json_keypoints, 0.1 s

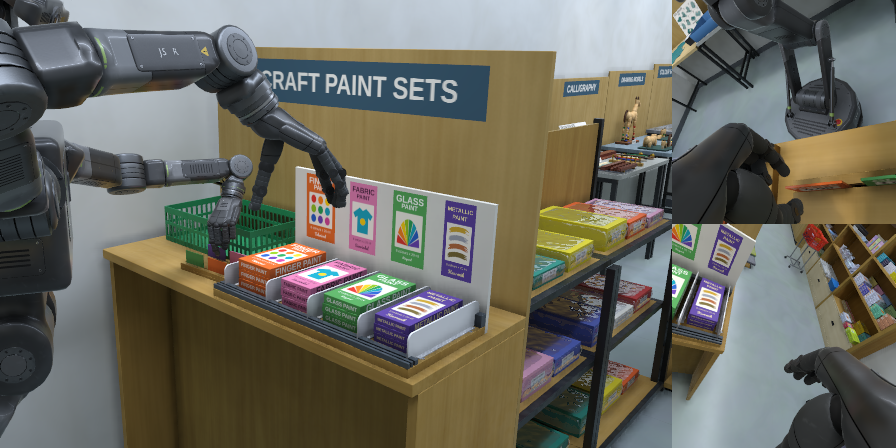R 384 -326 404, 0 0 -100, 100 0 0, 96, tips 15 -12 123, 21 106 124, 4 106 125, -13 107 122, -28 104 102. L 427 467 91, 5 5 -100, 61 79 7, 15, tips 15 -26 124, 15 -68 125, 6 -44 74, -10 -40 66, -22 -39 60. Base. Camera 109 -1186 613, 35 90 -26, 93 -36 2
{"right": {"points": [384.1, -326.5, 524.2, 326.0, -326.3, 404.2, 442.0, -326.3, 404.2], "thumb": [15.0, -12.0, 123.1], "index": [21.1, 105.7, 124.2], "middle": [4.0, 106.3, 125.3], "ring": [-12.5, 106.7, 121.6], "little": [-28.1, 104.4, 102.2]}, "left": {"points": [420.8, 461.1, 211.0, 437.7, 480.4, 92.5, 416.5, 452.8, 90.1], "thumb": [15.2, -25.8, 124.0], "index": [15.4, -67.5, 125.4], "middle": [6.4, -43.8, 74.2], "ring": [-10.1, -40.3, 66.1], "little": [-21.6, -39.0, 59.6]}, "base": [0.0, 0.0, 0.000]}

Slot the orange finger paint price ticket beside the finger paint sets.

{"right": {"points": [383.2, -326.2, 524.4, 325.1, -326.2, 404.4, 441.1, -326.2, 404.4]}, "left": {"points": [409.4, 466.6, 204.8, 428.6, 485.6, 86.6, 404.1, 460.9, 83.8], "thumb": [15.3, -25.6, 124.0], "index": [15.2, -67.9, 125.4], "middle": [6.3, -43.7, 73.5], "ring": [-10.1, -40.3, 66.2], "little": [-21.2, -39.0, 58.9]}}
